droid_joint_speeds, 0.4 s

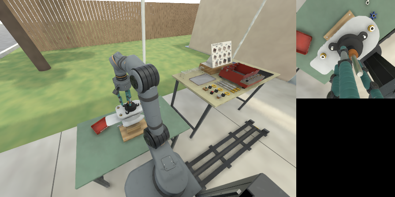R joints 6 -16 11 90 -28 93 -18, 540 38 367, 1 0 -100, 0 -100 0, 50. Torso joints 642. Base. Camera 15 131 863, 66 -34 -67, -45 -89 0

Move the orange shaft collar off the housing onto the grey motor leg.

[0.09, 0.03, -0.01, 0.03, 0.01, -0.02, -0.10, 0.61, 0.000, 0.000, 0.000, 0.000]
